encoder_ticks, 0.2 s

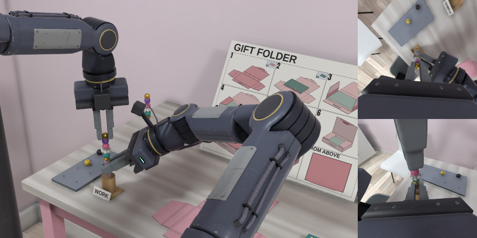R joints 4 58 37 83 11 47 -93, 475 132 70, -22 82 -53, 96 27 1, 9. L joints -23 25 -5 86 -17 76 55, 474 133 158, 0 0 -100, 53 -85 0, 12. Torso joints 397. Base. Camera -455 -413 717, 83 33 -44, 36 -93 -1
2092,2712,2469,2991,2172,2582,992,9,1785,2334,1990,3023,1850,2914,2677,12,397,0,0,2048

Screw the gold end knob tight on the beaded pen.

2092,2715,2467,2990,2173,2584,994,0,1833,2332,2056,3023,1824,2922,2339,9,397,0,0,2048
